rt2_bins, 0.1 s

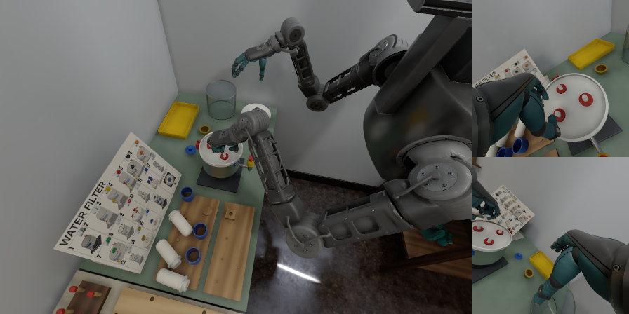R 509 -244 1114, 24 9 -97, 91 33 25, 96, tips 15 -12 123, 21 106 124, 4 106 125, -13 107 122. L 545 55 995, -4 -6 -100, -100 2 4, 23, tips 16 -21 107, 17 -73 108, 7 -44 74, -10 -40 66. Base. Camera 434 517 1638, 8 -56 -82, -98 -19 3

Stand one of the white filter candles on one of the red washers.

0 128 128 128 128 128 128 0 128 128 128 128 128 128 128 128 128 128 128 128 128 128 128 128 128 128 195 128 128 128 128 128 128 128 128 128 128 128 128 128 128 128
